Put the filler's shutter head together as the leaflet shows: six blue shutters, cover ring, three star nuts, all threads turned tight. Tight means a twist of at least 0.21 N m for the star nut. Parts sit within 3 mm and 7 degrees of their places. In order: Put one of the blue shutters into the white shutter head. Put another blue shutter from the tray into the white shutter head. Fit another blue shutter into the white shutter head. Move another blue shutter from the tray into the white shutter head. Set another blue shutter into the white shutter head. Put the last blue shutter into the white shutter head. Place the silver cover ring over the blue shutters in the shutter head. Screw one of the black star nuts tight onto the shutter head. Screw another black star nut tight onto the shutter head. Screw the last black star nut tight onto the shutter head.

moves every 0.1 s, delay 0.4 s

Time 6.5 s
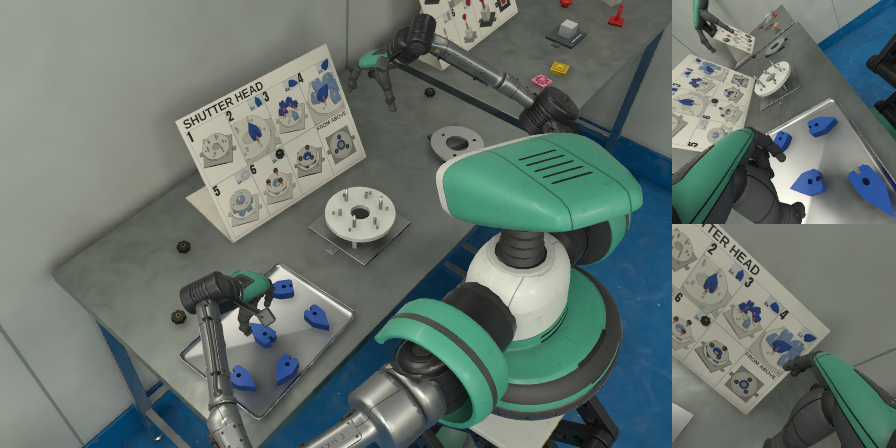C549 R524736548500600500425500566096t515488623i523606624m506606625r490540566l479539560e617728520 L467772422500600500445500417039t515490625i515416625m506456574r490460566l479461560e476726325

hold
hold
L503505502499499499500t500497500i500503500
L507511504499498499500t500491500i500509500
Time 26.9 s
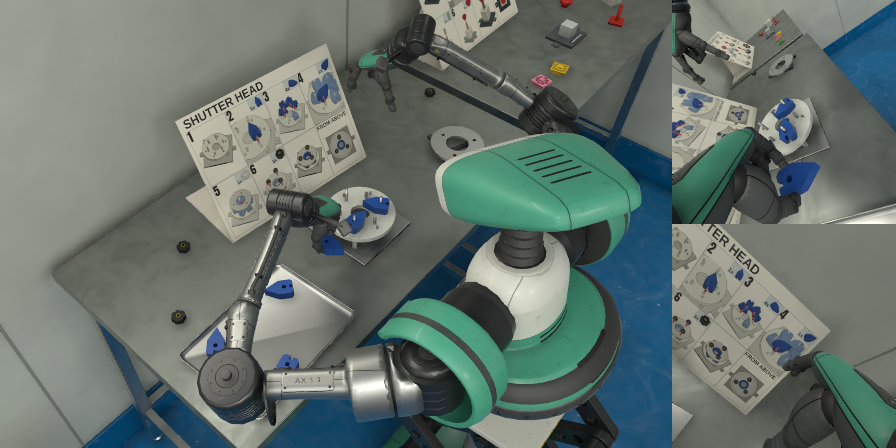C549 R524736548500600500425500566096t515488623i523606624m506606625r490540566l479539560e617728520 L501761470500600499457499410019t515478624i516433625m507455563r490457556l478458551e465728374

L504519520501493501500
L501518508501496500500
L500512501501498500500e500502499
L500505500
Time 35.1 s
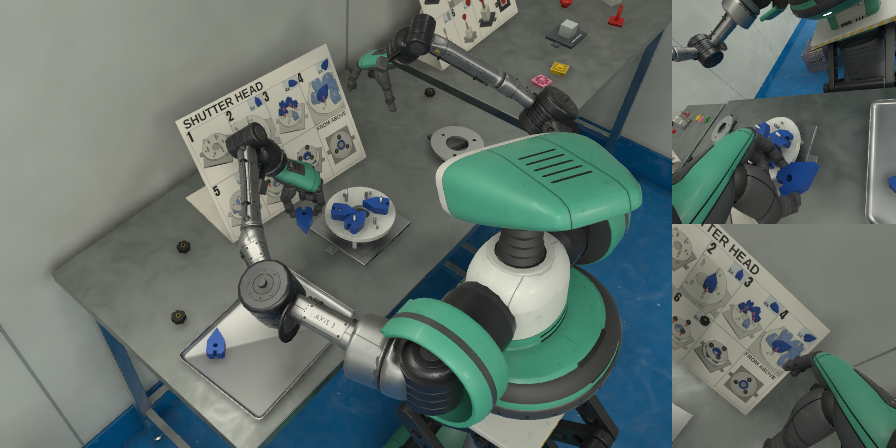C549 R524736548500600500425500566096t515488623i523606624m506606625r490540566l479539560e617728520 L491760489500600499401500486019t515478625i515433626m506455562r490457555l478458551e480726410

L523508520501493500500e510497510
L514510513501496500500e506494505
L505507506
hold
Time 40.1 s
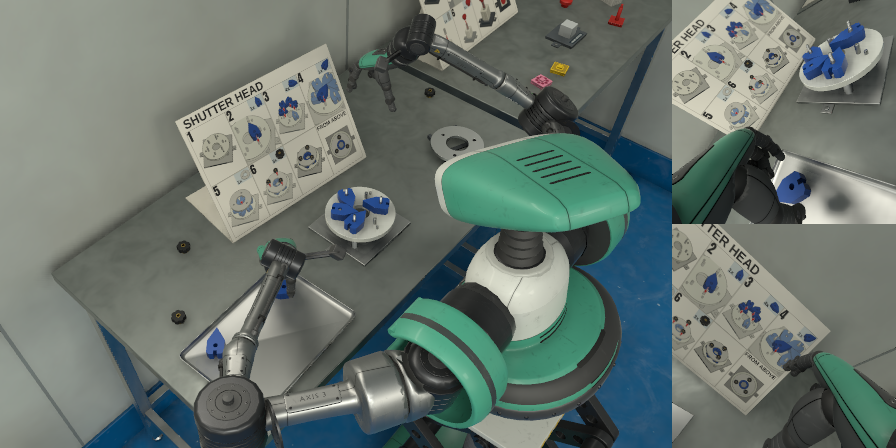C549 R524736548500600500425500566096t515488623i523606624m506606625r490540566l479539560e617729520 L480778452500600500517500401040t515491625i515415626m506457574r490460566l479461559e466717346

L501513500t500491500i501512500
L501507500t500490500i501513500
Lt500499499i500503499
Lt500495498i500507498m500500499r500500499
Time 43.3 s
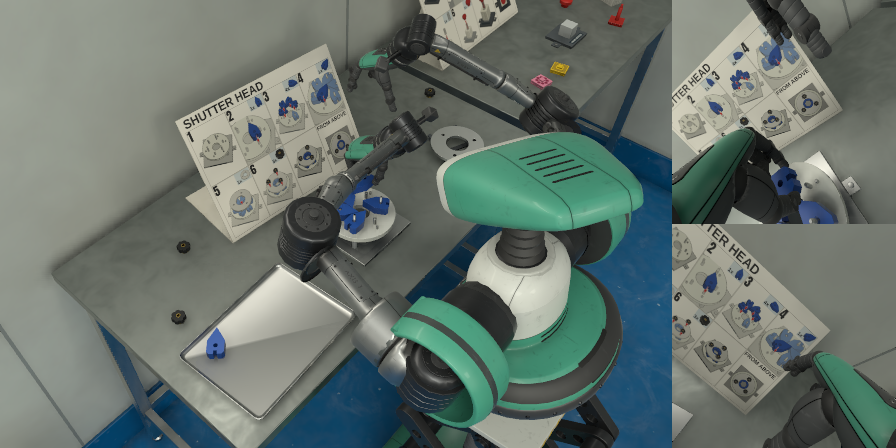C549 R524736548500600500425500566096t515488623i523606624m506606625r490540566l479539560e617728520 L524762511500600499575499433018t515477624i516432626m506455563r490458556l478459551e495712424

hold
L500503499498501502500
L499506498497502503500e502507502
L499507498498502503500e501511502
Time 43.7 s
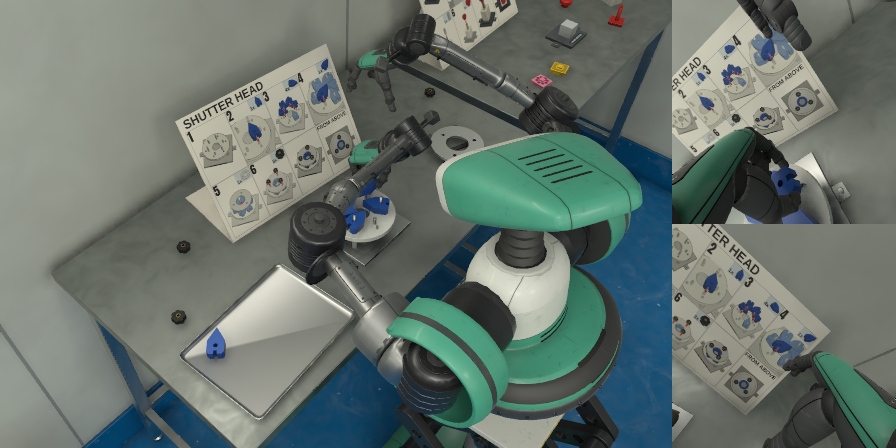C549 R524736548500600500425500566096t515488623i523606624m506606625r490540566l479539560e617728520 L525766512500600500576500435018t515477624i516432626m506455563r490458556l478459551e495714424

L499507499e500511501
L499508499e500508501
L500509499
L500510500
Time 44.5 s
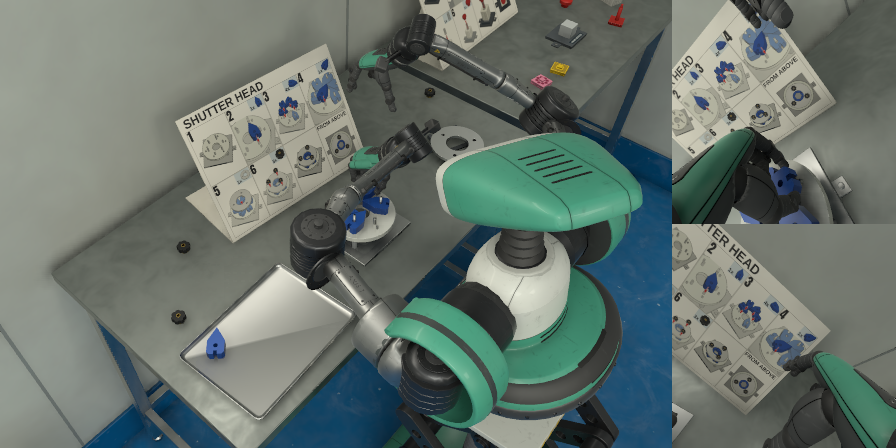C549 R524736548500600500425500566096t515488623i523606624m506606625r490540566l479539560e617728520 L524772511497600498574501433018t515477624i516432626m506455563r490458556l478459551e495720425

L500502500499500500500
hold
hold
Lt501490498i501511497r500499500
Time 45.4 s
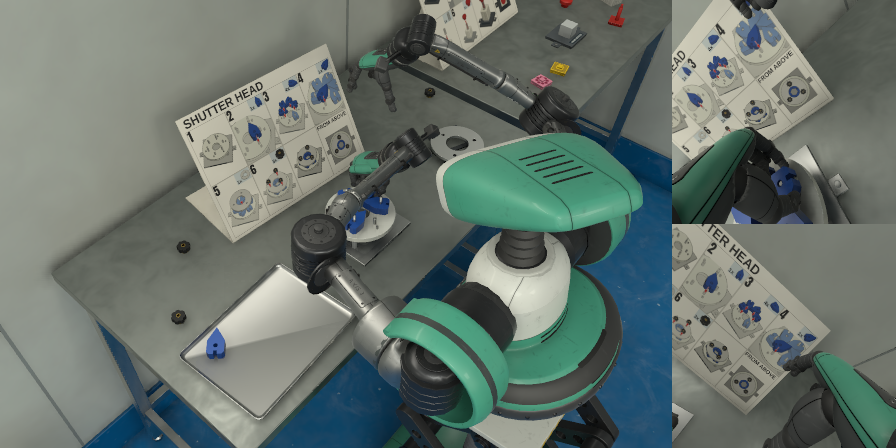C549 R524736548500600500425500566096t515488623i523606624m506606625r490540566l479539560e617728520 L524774511497600497574501433018t515477624i515432626m506455563r490457556l478459551e495722425

L493469491500509500500t500504500i500493500m500500502r500500501l500501501
L486466482500518500500t500509500i500489500m500501506r500502503l501502503
L473475467501526499500t500510500i500488500r500501506l501502505e453490454
L463487454500532499500m500500506l501501503e446498436
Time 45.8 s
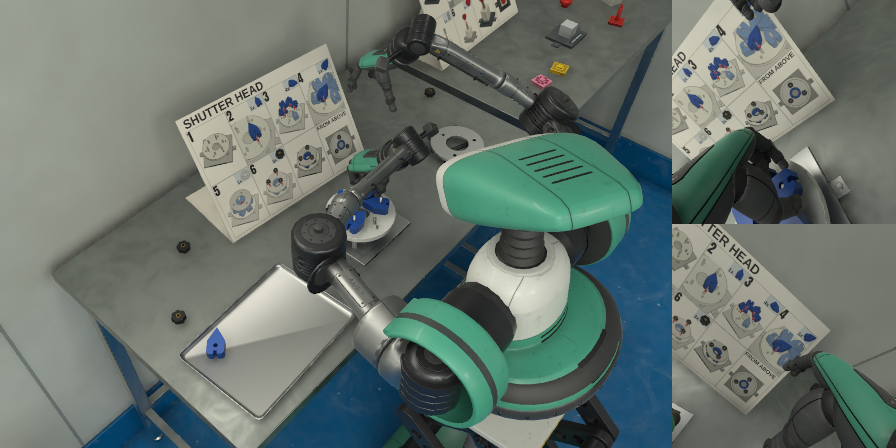C549 R524736548500600500425500566096t515488623i523606624m506606625r490540566l479539560e617728520 L523771512496600497574500433023t515481624i515430626m506455563r490458556l478459551e495721425

L458496447500535499500t500503500m500500506r500500503l500500502e449506423
L458500446499535499500r500500502l500500502e460510420
L459503446499535499500r500500502e472511420
L459506447499535499500r500500502
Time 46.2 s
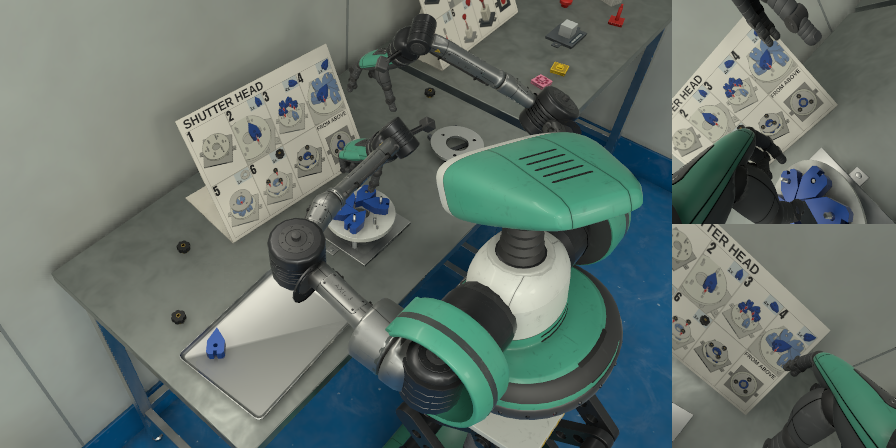C549 R524736548500600500425500566096t515488623i523606624m506606625r490540566l479539560e617728520 L515760502496600499553501415037t515489624i515418626m506456568r490460561l479461555e478717407

L459509447499535498500r500500502l501500502
L459511447499535498500r500500502
L459512447499536499500
L458512448498536499500l500500501
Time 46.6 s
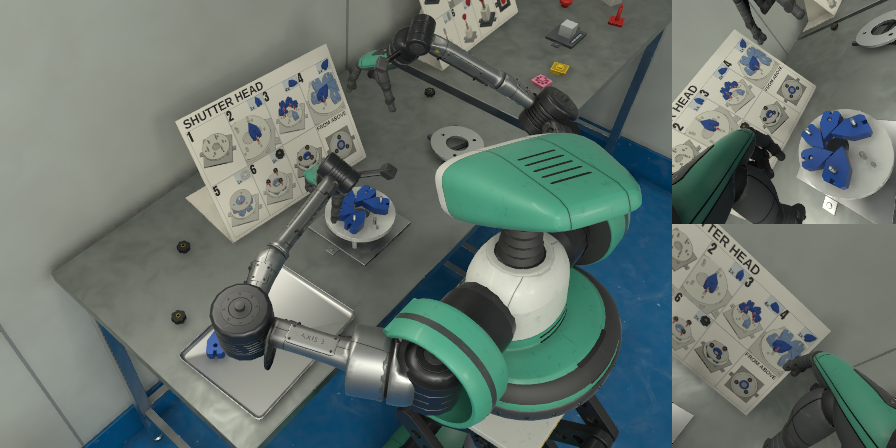C549 R524736548500600500425500566096t515488623i523606624m506606625r490540566l479539560e617728520 L498760480496600501505501400040t515491624i515416626m506456574r490460563l478461557e464721375

L459512448498536498500
L459511448498536498500
L460511447498535499500e503502488
L460511447498535499500e501499495
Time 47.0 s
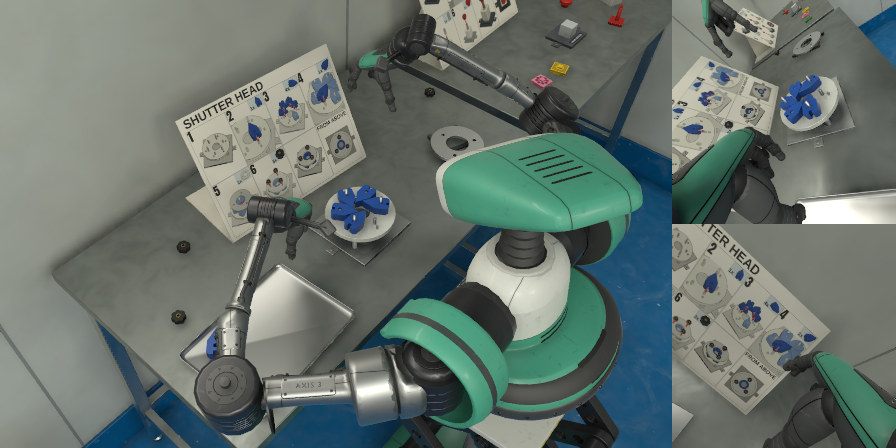C549 R524736548500600500425500566096t515488623i523606624m506606625r490540566l479539560e617728520 L481764459497600502456501410040t515491624i515416626m506456574r490460566l479461559e465726353

L460511447498536499500e500500501
L461512449498535499500e499502505
L466513456498531499500e498502508
L473515465498525499500e498502508
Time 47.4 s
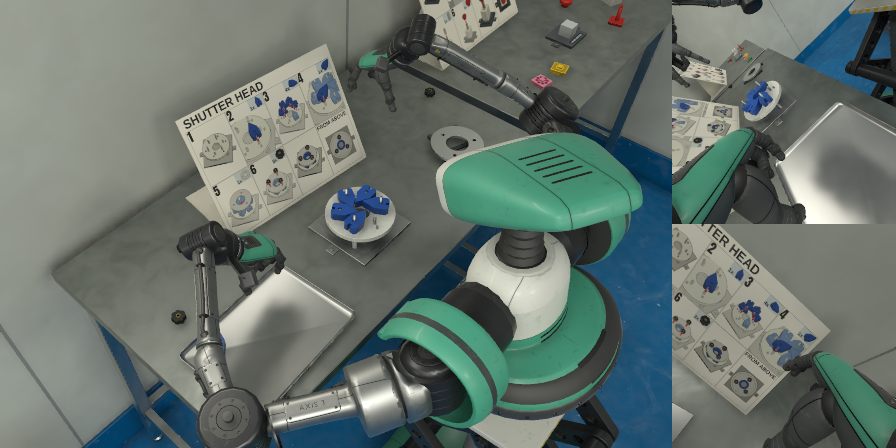C549 R524736548500600500425500566096t515488623i523606624m506606625r490540566l479539560e617728520 L464768438499600502419500442040t515491624i515416626m506456574r490460566l479461560e466727347

L483516477498517500500
L491516487498510500500
L497511495
hold
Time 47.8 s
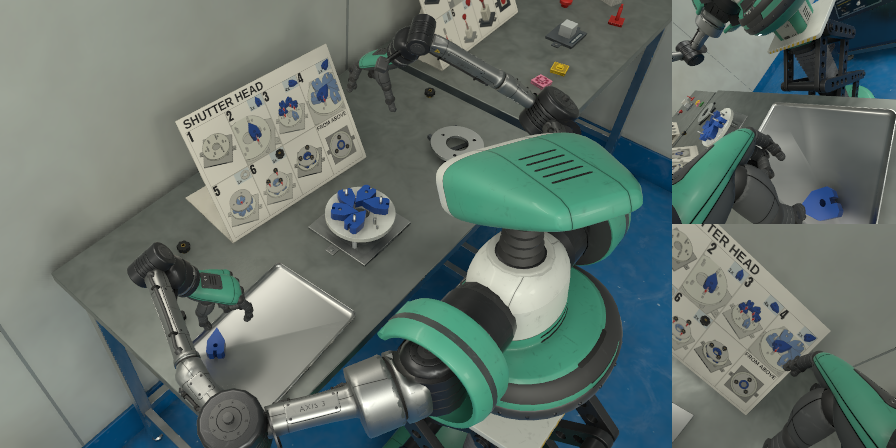C549 R524736548500600500425500566096t515488623i523606624m506606625r490540566l479539560e617728520 L449773419500600502401500484040t515491624i515416626m506456574r490460566l479461560e466728348

hold
hold
L500505501t500495500i500505500
L500511501499500501500t500489500i500510500
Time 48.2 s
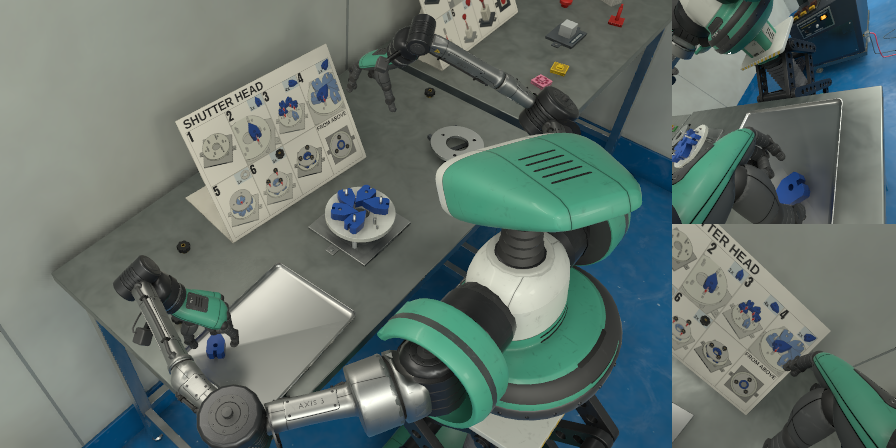C549 R524736548500600500425500566096t515488623i523606624m506606625r490540566l479539560e617728520 L445778414500600501400500497040t515491624i515416626m506456574r490460566l479461560e466729350

L500515501t500489500i500511500
L500514501t500490500i500512500
L501511500t500491500i500513500
L501506500t500491500i500511500
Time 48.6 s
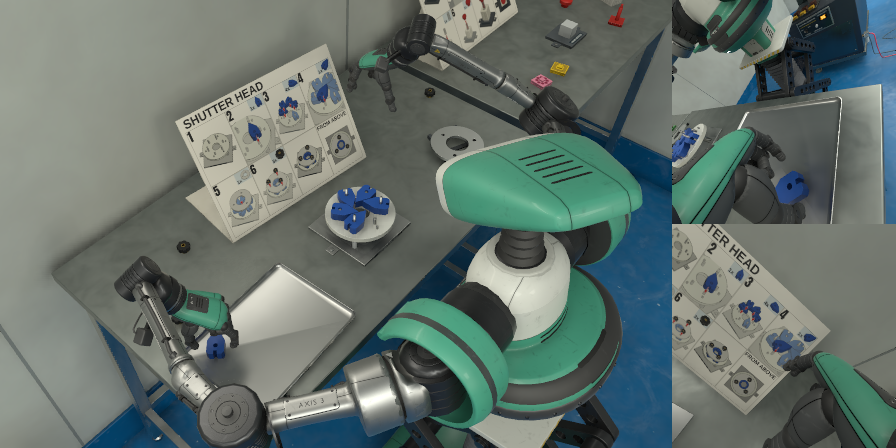C549 R524736548500600500425500566096t515488623i523606624m506606625r490540566l479539560e617728520 L445781414500600500400500497033t515486624i515420626m506456574r490460566l479461560e466730350

Lt500499499i500503499
Lt500494498i501507497m500500499r500500499l500500499
Lt501488497i502512496m500500497r500500497l501500497
Lt501486497i502512497
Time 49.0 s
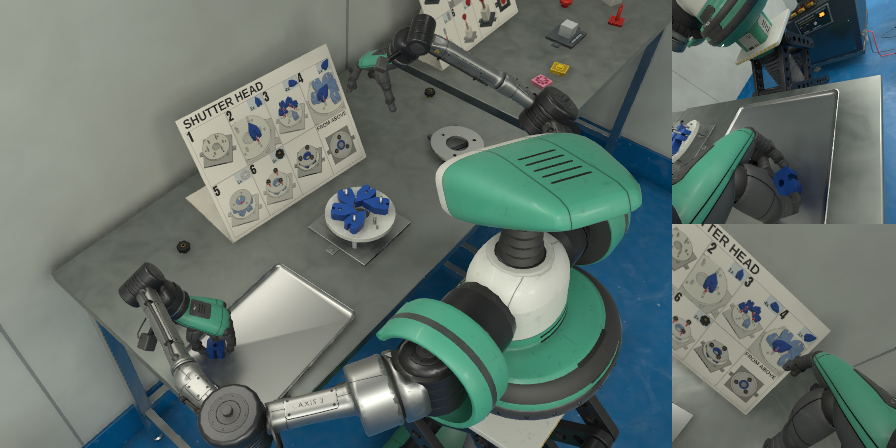C549 R524736548500600500425500566096t515488623i523606624m506606625r490540566l479539560e617728520 L445785415499600499400499497019t515478625i515432626m506456574r490460566l479461560e466731350

Lt501486497i502513497m500500497r500500497l501499497
Lm500500497r500500497l501499497
Lm500500497
Lm500500497r500500497l500500498
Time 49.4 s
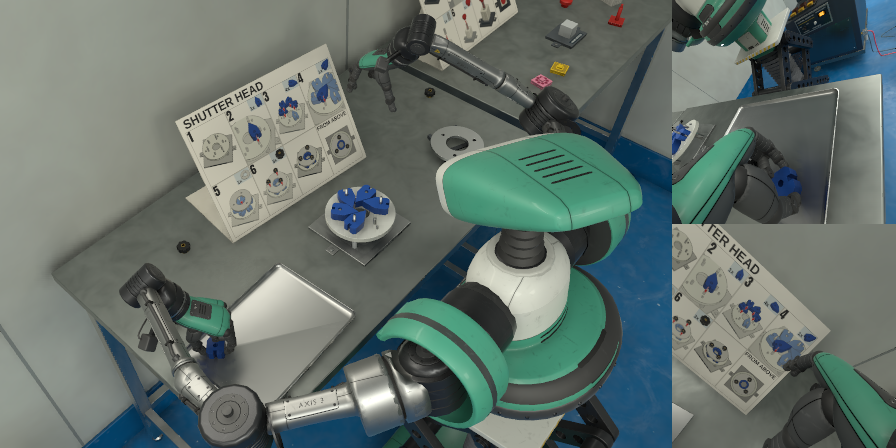C549 R524736548500600500425500566096t515488623i523606624m506606625r490540566l479539560e617728520 L445785415499600499400499497018t515478624i515432625m507456571r490460563l479461557e466731350

L500499500
L500490500m500500497r500499497l500500498
L502479501
L514470507500499500500m500500497r500499498l500499498
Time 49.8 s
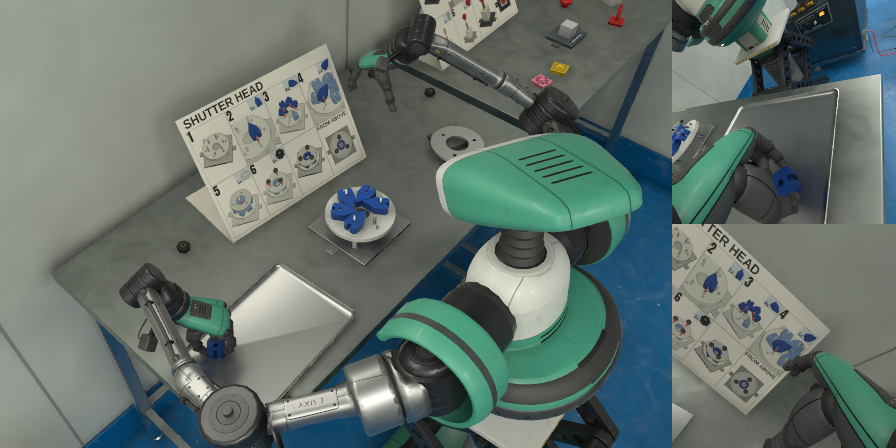C549 R524736548500600500425500566096t515488623i523606624m506606625r490540566l479539560e617728520 L445785415499600499400499497018t515477624i516432625m507456568r490460560l479460554e466731350

L529469513500497500500
L544476520500496500500e501493492
L554485525500495500500m500499499r499499499l500499499e501496495
L559490529501495499500e500499501
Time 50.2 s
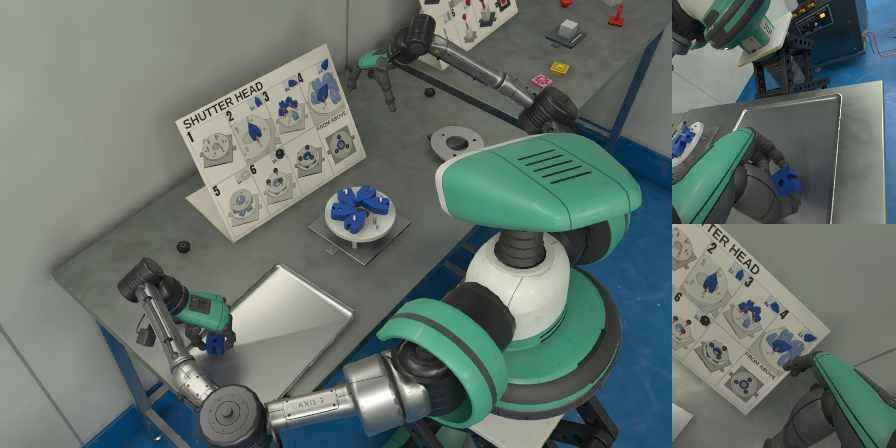C549 R524736548500600500425500566096t515488623i523606624m506606625r490540566l479539560e617728520 L447778416499600499400499496018t515477624i516432625m507456565r490459557l479460552e466730350

L559491531501495499500e499502506
L558491533501495499500e497502515
L556491537500495499500e495500524
L552490542500495499500
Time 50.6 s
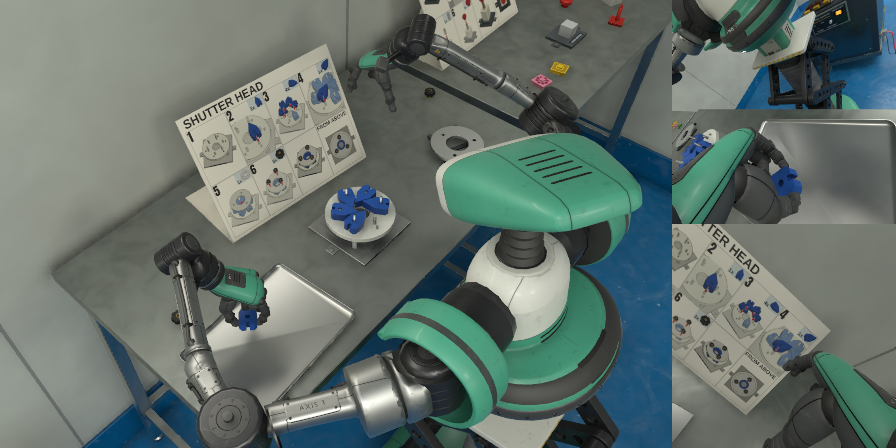C549 R524736548500600500425500566096t515488623i523606624m506606625r490540566l479539560e617728520 L468770425499600499400499490019t515477624i516432625m507455563r490458556l478458551e466728348

L548489546501494500500
L544487550501494500500
L541487553501495500500e502497552
L540488555501495500500e506494555
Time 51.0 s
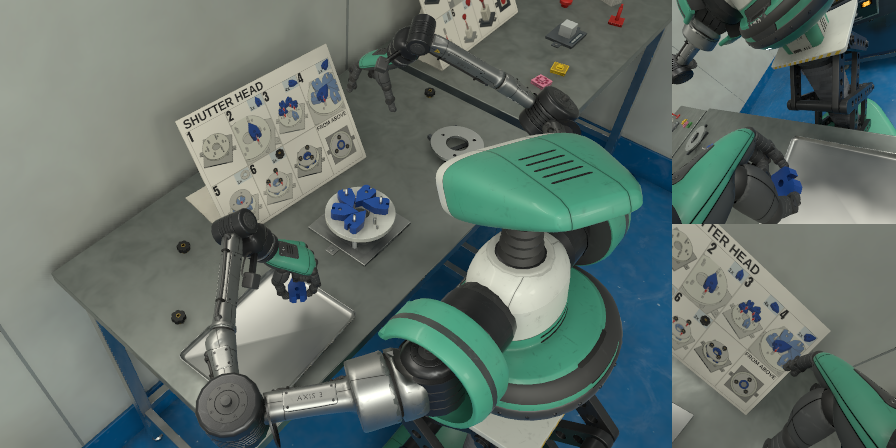C549 R524736548500600500425500566096t515488623i523606624m506606625r490540566l479539560e617728520 L491767439499600498401499483019t515477624i516432625m507455563r490458556l478458551e464728358

L539489555501495500500e511493555
L538493556501495500500e515494554
L537497554502495500500e519495552
L532507546501495500500e519500542
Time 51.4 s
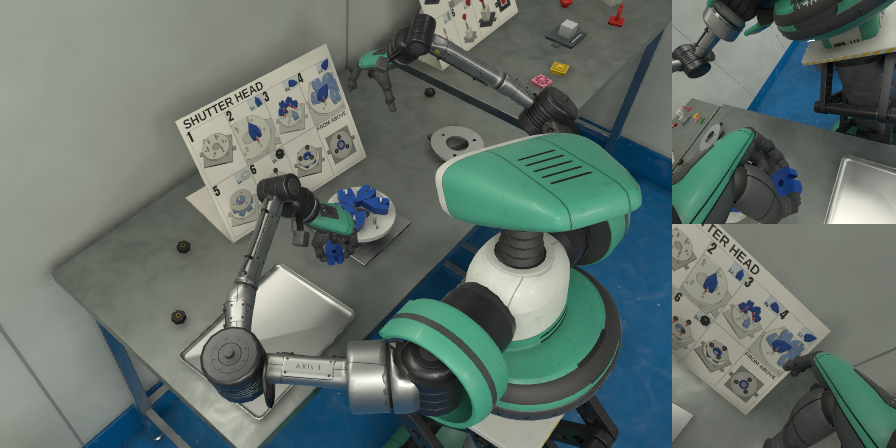C549 R524736548500600500425500566096t515488623i523606624m506606625r490540566l479539560e617728520 L509762460499600498403499476019t515477624i516432625m507455563r490458556l478458551e465727379

L524513535501496500500e517503531
L513519521501497500500e510507516
L505518509
L500512503
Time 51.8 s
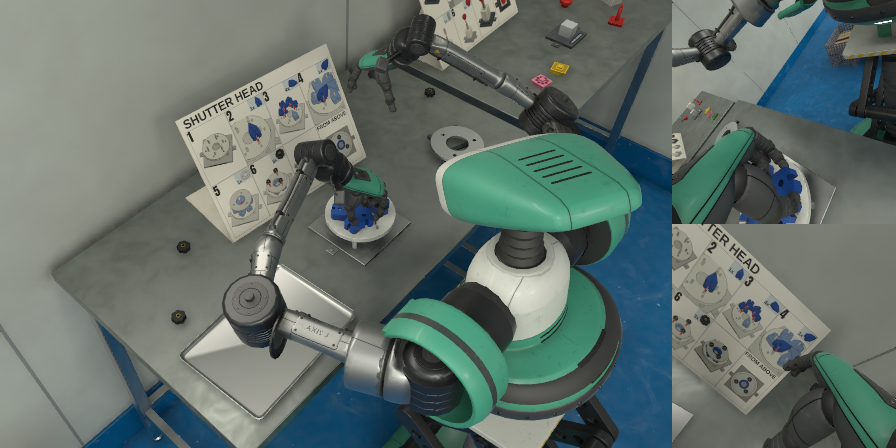C549 R524736548500600500425500566096t515488623i523606624m506606625r490540566l479539560e617728520 L524761481499600498405499470019t515477624i516432625m507455563r490458556l478458551e473725400

hold
hold
Lt502487497r500499500
L501500500501500500500
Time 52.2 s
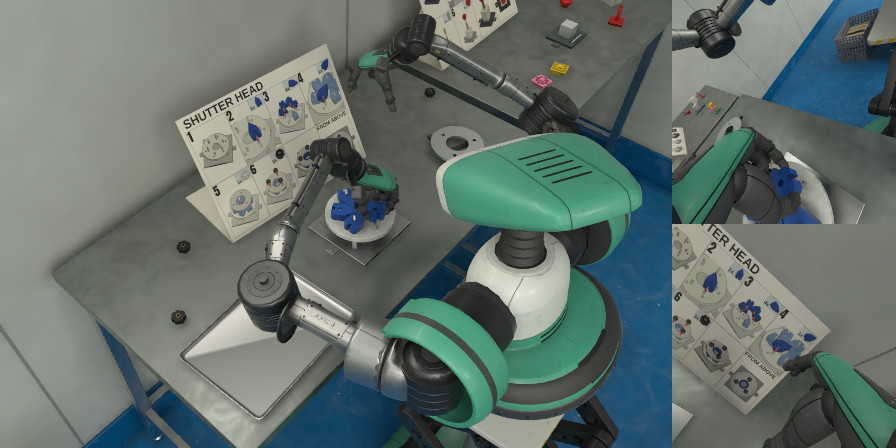C549 R524736548500600500425500566096t515488623i523606624m506606625r490540566l479539560e617728520 L527767486500600499406499467019t515477624i516432625m507455563r490458556l478458551e476728404

L501500499502500501500
L502500499503500501500
L501501500503500501500
L501503500
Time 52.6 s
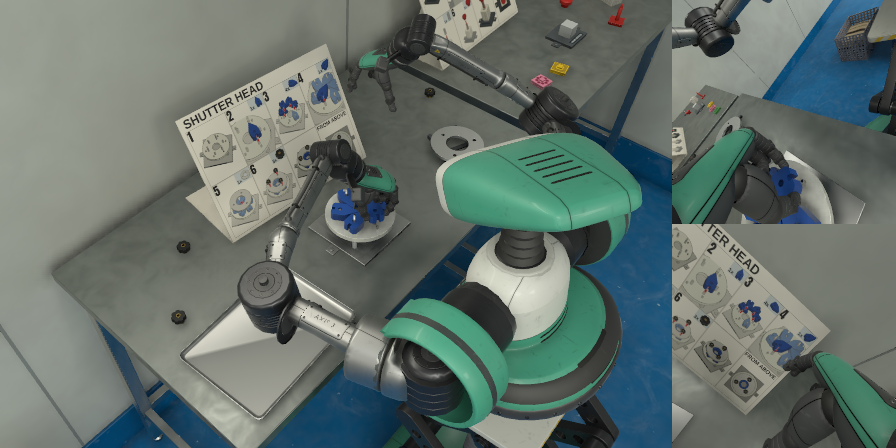C549 R524736548500600500425500566096t515488623i523606624m506606625r490540566l479539560e617728520 L527768487500600500406500467019t516477624i516432625m507455563r490457556l478458551e476728404

L500506500
L500509500
L500510500
L500510499
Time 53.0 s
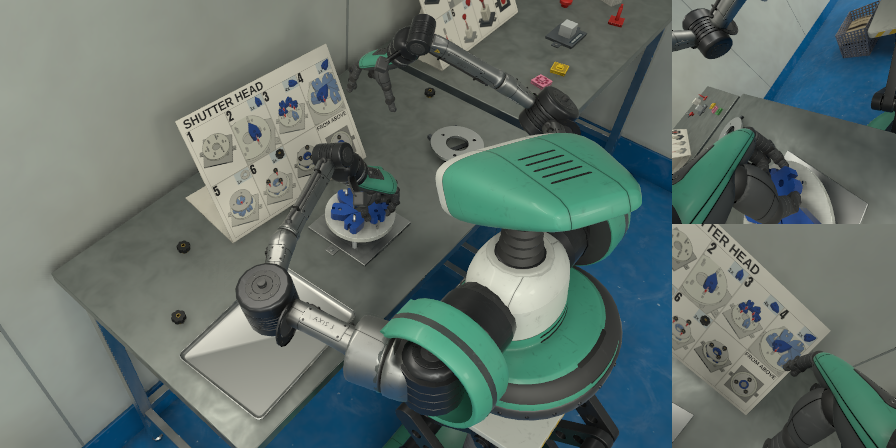C549 R524736548500600500425500566096t515488623i523606624m506606625r490540566l479539560e617728520 L528768487498600503406500467018t516477624i516432625m507455563r490457556l478458551e475728403

L500508499
L501506500
L500503500
hold
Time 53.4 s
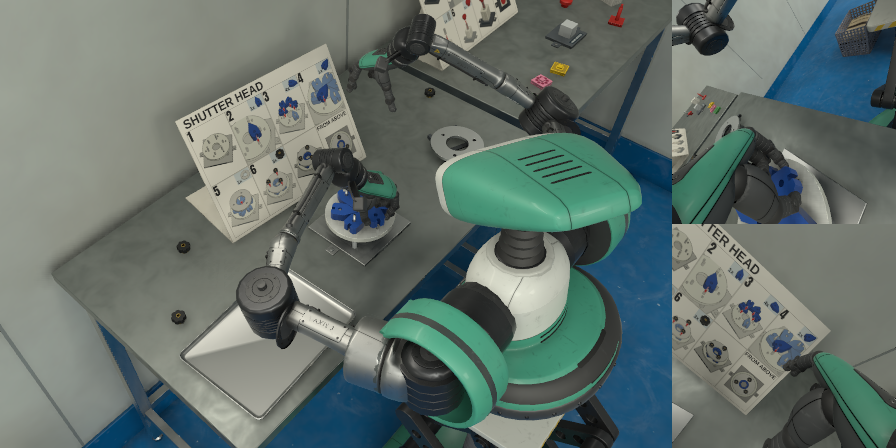C549 R524736548500600500425500566096t515488623i523606624m506606625r490540566l479539560e617728520 L528772487499600503406500467019t516477624i516433625m507455563r490457556l478458551e475730403

hold
hold
R509503497500501500500t500505501i500491501m500494500 L501501500t500493499i500507499
R519507495500503500500t500511501i500486501m500489500 L502500500t499500500i500500501
R532513495500505500500t500511501i501486500m500488500 L503499501t500501500i500499500
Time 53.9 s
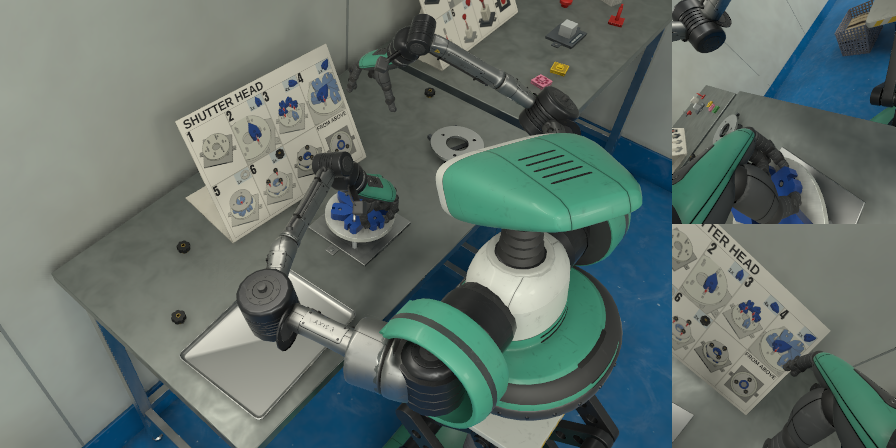C549 R524736548500600500425500566096t515488623i523606624m506606625r490540566l479539560e617728520 L528774487499600503406500467019t516478624i516433625m507455563r490457556l478458551e475731403

R541518497500507500500t500513500i501490500m500488500 L504497501t500501500i500498500
R548523504500508499500t500505500i500495500m500494500 L503489501t500501500i500497500
R551526512499508499500t500505500i500497500m500495500 L501479500500499500500t500501500i500497500
R550528521499508500500t500503500m500499500 L493469499500493500500t500506500i500490500m500501504r500502503l500501503e495482495
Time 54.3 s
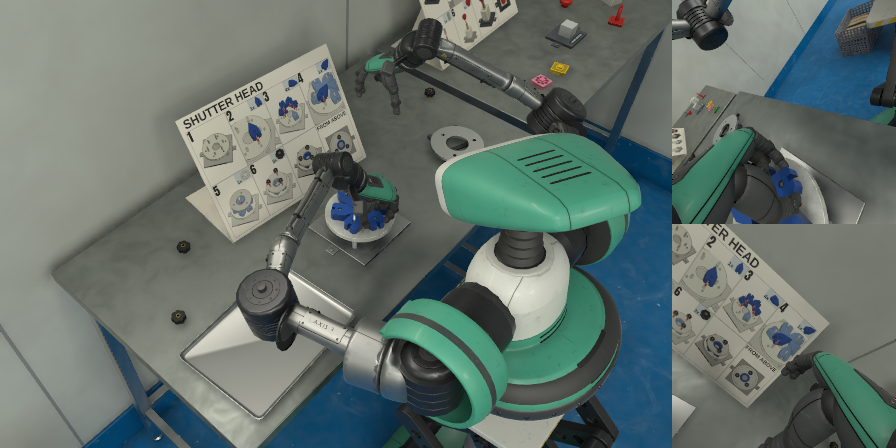C549 R531739546500600500428500569081t515498624i523592625m506596625r490540566l479539560e625729519 L528774487499600503406500467021t515480624i515432626m507455563r490457556l478458551e475731403

R546528529500509500500t500510500i500496500m500496500r500500498l500500498 L483466496500486500500t500506500m500501506r500503504e490479486
R542528534500509500500t500501500i500499500m500499500r500500499l500500499 L466472491500479500500t500503500m500500506r500502506l501502506e485483474
R539529537500509500500t499500500i500501500m500498500 L451483487499473499500m500500506l501501503e482489462
R537530538500509500500t500498500r500500501l500500501 L442491485499470499500m500500505e483492458
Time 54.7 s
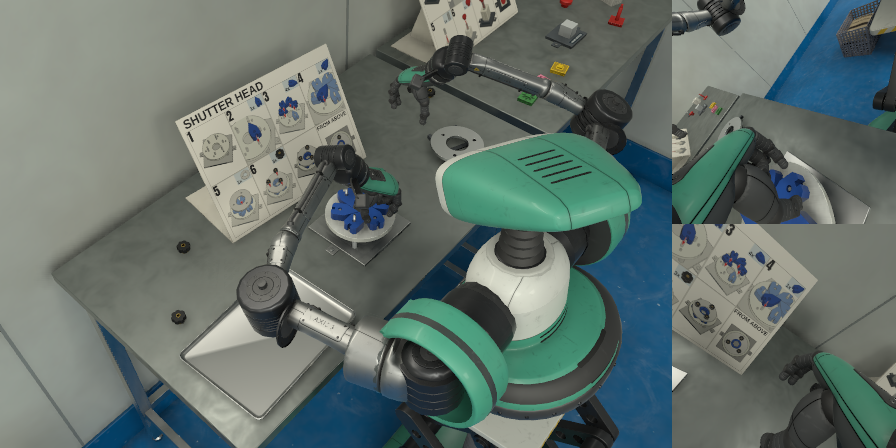C549 R552750551500600500436500577068t515505624i524586625m506589625r490540566l479539560e647723511 L528766487498600503407499464027t515483624i515427626m507455564r490458557l478459551e475727403

R535532535500509500500 L441494485499470500500m500501504r500500502l500500502e486493458
R527534526500508500500 L442496485500470500500r500500502e489494459
R517534517501506500500 L443495485500470500500r500500502e493493464
R508529508501504499500 L442495484500470500500r500500502l500500502e495494466
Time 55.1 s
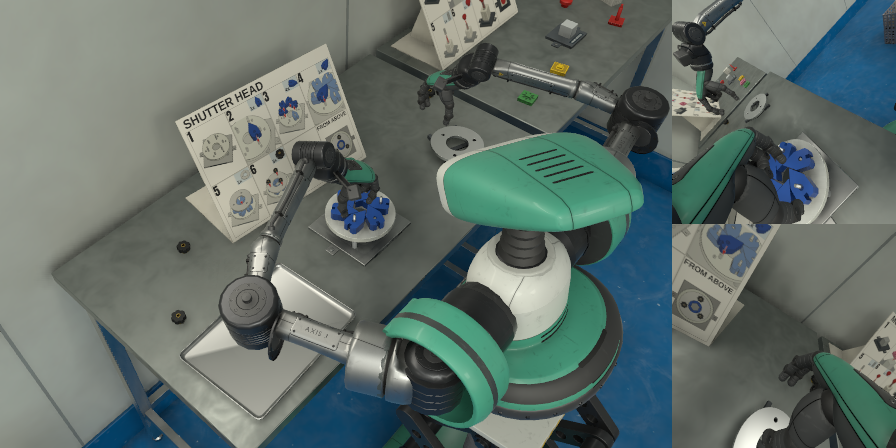C549 R568762566500600500447500585064t515508624i524586625m506587625r490540565l479539559e657716504 L510758482498600501426500433033t515486624i515421626m507456572r490460562l478460556e468722389

R503520503 L442495485500470500500e497494471
R500511500500501500500 L442497484499470499500l501500501e498496475
R499503500 L444495485500471500500e500494479
L451497487500475500500e501495483
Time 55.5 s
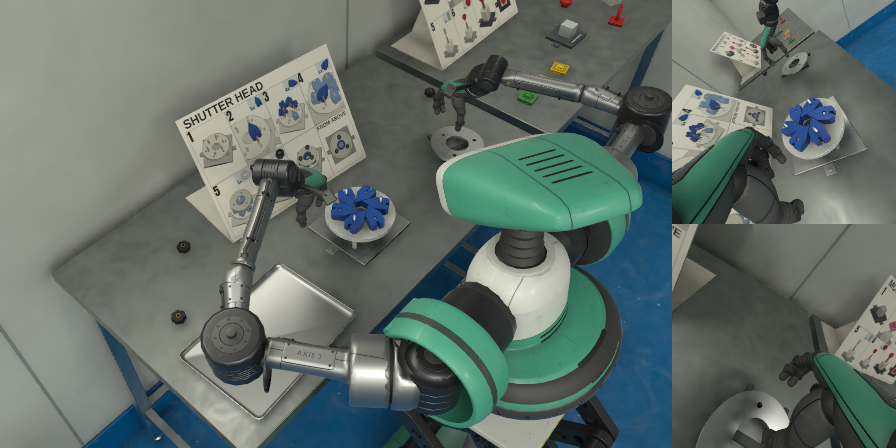C549 R577776574500600500455500589063t515508624i524586625m506587625r490540566l479539560e658716503 L486756477499600501461500408032t515486624i515421626m507457574r490460565l478461558e464719373

L460496489500480500500
L471498492500486500500
L480499495500492501500
L489499498
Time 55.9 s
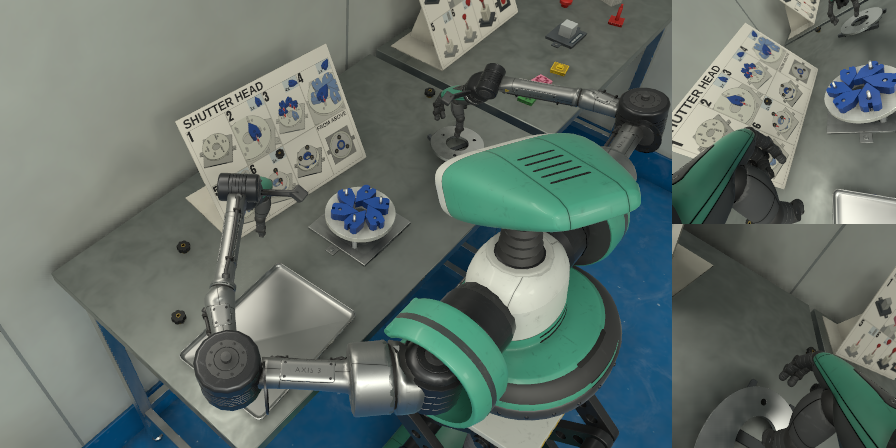C549 R576778574500600500455500589063t515508624i524586625m506587625r490540566l479539560e657717504 L463754471500600500501500400032t515486624i515421626m507457574r490460566l479461559e464717364

L496499499
hold
R501499500
hold
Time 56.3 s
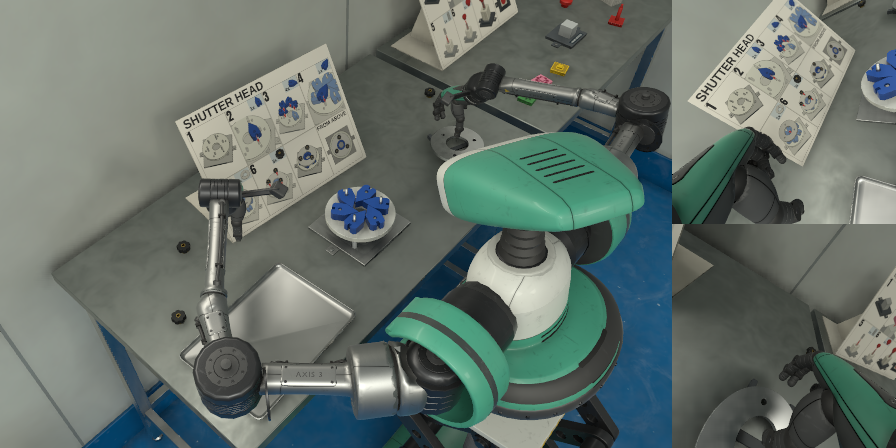C549 R576779574500600500455500589063t515508624i524586625m506587625r490540566l479539560e657717504 L454754469500600500515500401032t515486624i515421626m507457574r490460566l479461559e464717362

hold
R499506501t500506500i500494500m500494500
R499512502t500511500i500488500m500489500
R499517501t500512500i500488500m500488500
R500517501t500511500i500488500m500488500
R500513500t500510500i500488500m500488500
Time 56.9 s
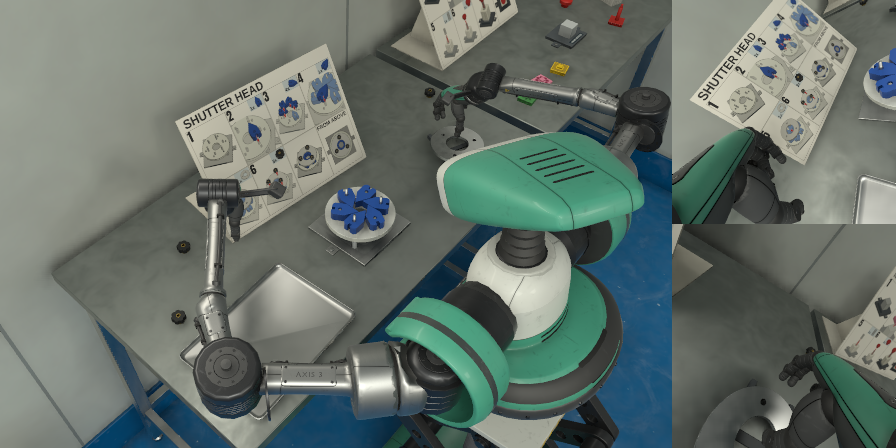C549 R577779574500600500455500589063t515508624i524586625m506586625r490540566l479539560e657717504 L454754469500600500514500401032t515486624i515421626m507457574r490460566l479461559e464717362

R500507500t500510500i500494500m500488500
Rt500505499i499498499m500498499
R501503499t501517495i498494498m500494496r500500497l500500498
Rt503528490i498488496m500488494l501500497
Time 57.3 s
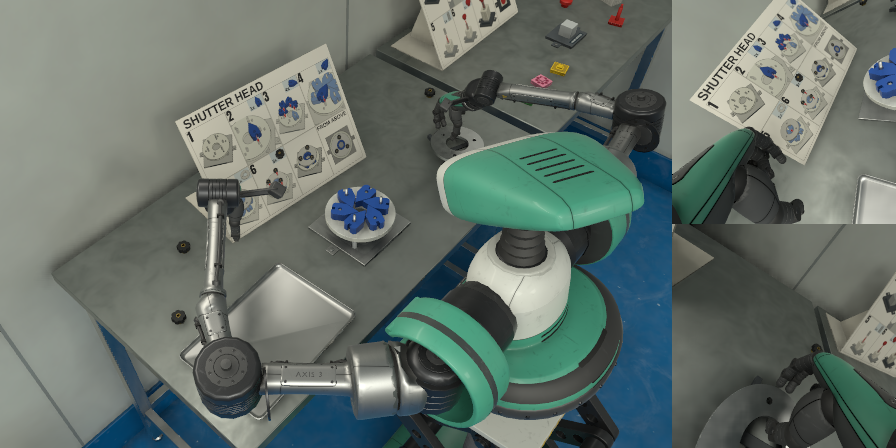C549 R576785575500600500455500589036t515521625i524572625m506572626r490540566l479539560e656719505 L454754469500600500514500401032t515486624i515421626m507457574r490460566l479461559e464717362

Rt503529490i498486496m500486494r500500497
Rt503530490i498483496m499484495r500500497l501501497
Rr500500497
Rr500500497l500500498
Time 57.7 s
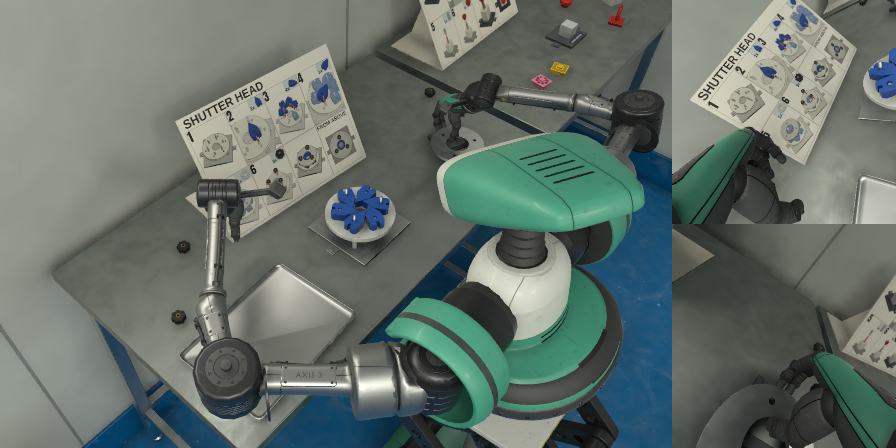C549 R576786575500600500455500589033t515522624i524570625m506570625r490540565l478539559e656719505 L454754469500600500514500401032t515486624i515421626m507457574r490460566l479461559e464717362

Rr500500497l500500498
hold
Rr500501497l500501498
R501500500
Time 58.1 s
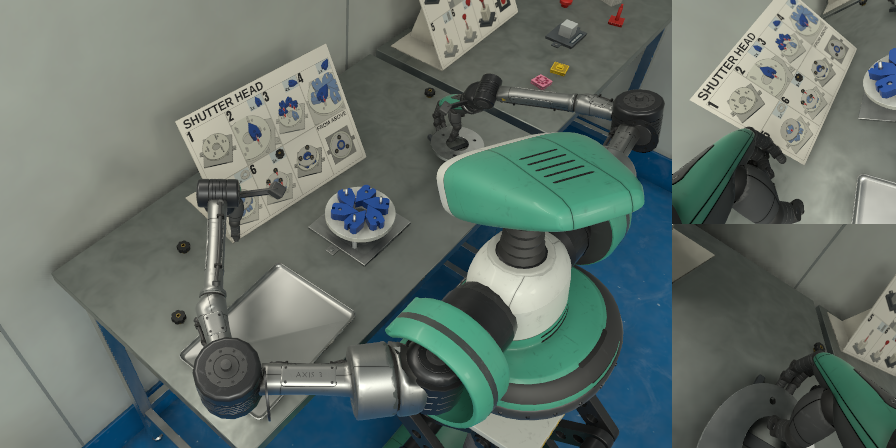C549 R576786575500600500455500589032t515523624i523570625m505570625r490540561l479540555e656719505 L454754469500600500514500401032t515486624i515421626m507457574r490460566l479461559e464717362

R501492499
R500481498r499501499l500501499
R495469489
R488463476
